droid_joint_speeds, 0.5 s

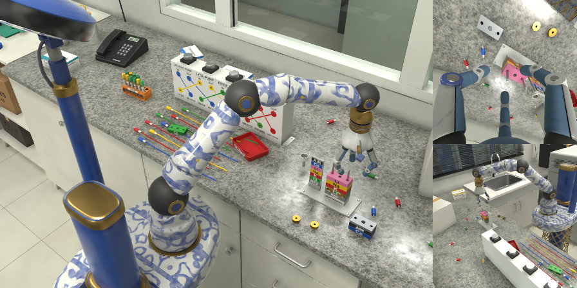R joints 23 38 -26 67 16 77 -136, 496 -342 1074, 1 -1 -100, 3 100 -1, 61, tips 0 -38 146, 34 19 146, -33 19 146. Torso joints 555. Base. Camera -529 -692 2036, 58 50 -64, 62 -78 -5

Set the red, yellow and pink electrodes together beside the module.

[-0.10, 0.04, 0.06, 0.25, 0.00, -0.29, 0.08, 0.57, 0.000, 0.000, 0.000, 0.000, 0.000, 0.000, 0.000, 0.000, 0.000, 0.000, 0.000, 0.000, 0.000]
